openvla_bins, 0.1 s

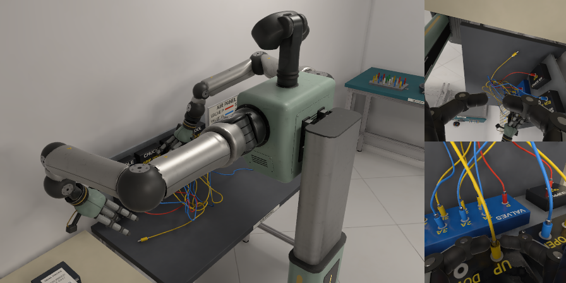R -156 62 1700, -37 85 37, -66 4 -75, 10, tips 0 -15 129, 23 97 134, 0 13 130, -23 95 135. L -315 224 1174, 32 50 80, -84 -24 48, 17, tips 0 18 128, 23 -100 131, 0 -16 131, -23 -100 131. Base. Camera 1077, -2 -88 -47

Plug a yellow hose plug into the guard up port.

128 128 128 128 128 128 33 128 128 128 128 128 128 128 128 128 128 128 128 128 128 128 128 128 128 35 128 128 128 128 128 128 128 128 128 128 128 128 128 128 128
